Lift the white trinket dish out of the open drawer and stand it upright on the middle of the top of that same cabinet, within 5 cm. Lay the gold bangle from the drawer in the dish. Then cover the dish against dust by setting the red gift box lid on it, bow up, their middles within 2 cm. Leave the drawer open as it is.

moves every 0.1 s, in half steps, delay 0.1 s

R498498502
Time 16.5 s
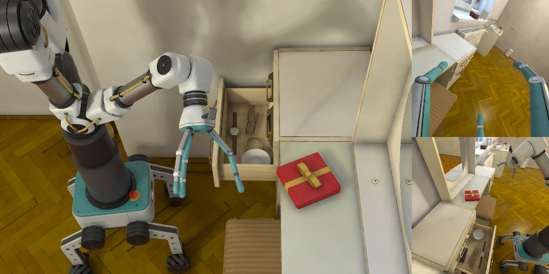C552 R472755409501547412400496497175t500404700i583548700m417548700e387758479

R499498506500496500500t500506500i495497500m505497500
R504500511498488502500t500512500i490494500m510494500
R509504520495476503500t500512500i490494500m510494500
R514506529493464507500t500511500i491495500m509495500
R517508535491458509500t500506501i492496502m508496502
R520510538489454508500t500521502i473485503m527485503
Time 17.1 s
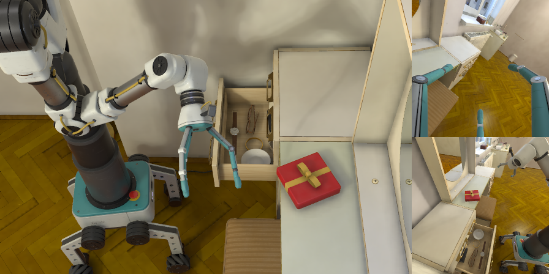C552 R473756410508546411401494488154t500417700i572542700m428542700e381759477

R520512538487454508500t500500499i500500499m500500499
R520512538485454508500t500511500i487492500m513492500
R520510538485454508500t500490498i513507497m487507497
R521510536483454505500i509505498m491505498
R521512536481454505500t500491499e446494420
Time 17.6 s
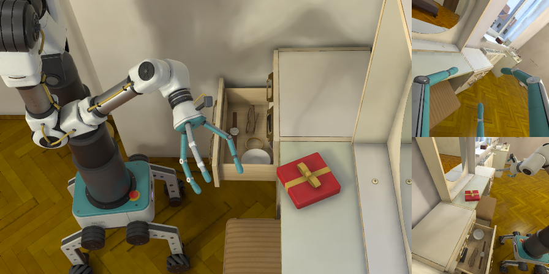C552 R481758419538538416413484454120t500431701i556532701m444532701e367759468

R521512536479456505500e451490415
R519512533479456505500e457488414
R519512533479456505500e461484415
R519510533477456504500
R519510533475458504500
